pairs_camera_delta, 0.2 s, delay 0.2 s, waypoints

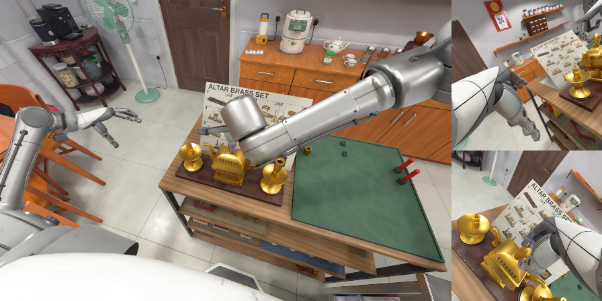R 22 -20 588, 1 64 77, 2 -77 64, 30, tips 15 28 134, 25 74 135, 7 74 135, -11 44 71. L -372 -68 666, 44 47 77, -55 81 -18, 104, tips 9 10 133, 25 -112 135, 6 -113 135, -11 -113 131. Base. Camera 651, 0 -63 -78

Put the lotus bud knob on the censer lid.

R: position x=+1 y=-1 z=+0 rotation rx=+0.0 ry=-18.4 rz=-21.8 grip=+1 thumb thumb_x=+0 thumb_y=+0 thumb_z=+0 index index_x=+0 index_y=+1 index_z=+0 middle middle_x=+0 middle_y=-1 middle_z=+0 ring ring_x=+0 ring_y=+0 ring_z=+0 | L: position x=+0 y=+0 z=+0 rotation rx=-0.5 ry=-0.2 rz=+0.7 | base forward=+0 left=+0 turn_left=+0.0
